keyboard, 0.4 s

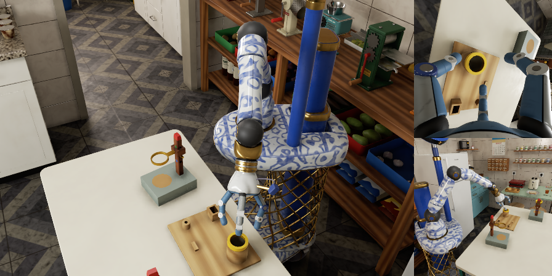R 86 868 728, -10 82 -56, -92 -29 -26, 86, tips 0 -52 147, 44 26 147, -44 26 146. Base. Camera 995, 0 62 79, 100 0 0

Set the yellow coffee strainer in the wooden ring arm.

> f5 s4
